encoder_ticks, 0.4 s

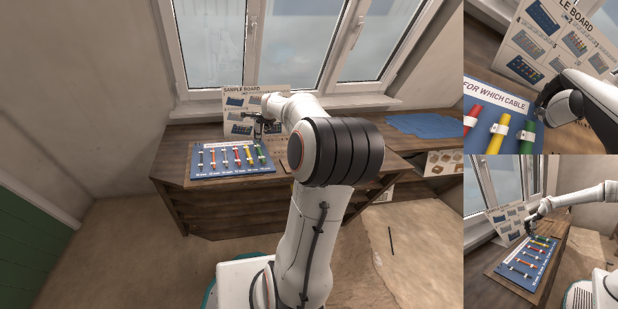R joints 9 14 96 -11 38 -7, 709 -84 62, -1 0 -100, 98 -18 -1, 0, tips 21 58 175, 30 84 178, 6 76 175, -14 57 94, -30 56 85. Torso joints 284. Base. Head -7 42. Camera 25 146 578, 74 -9 -67, -12 -99 0
2151,2205,3145,1919,2486,1965,0,21,58,175,30,84,178,6,76,175,-14,57,94,-30,56,85,284,0,0,2048,1968,2526

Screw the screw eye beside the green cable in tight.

2090,2220,3124,1611,2579,2406,0,23,68,171,30,85,178,7,68,171,-14,57,94,-29,55,84,284,0,0,2048,1969,2525
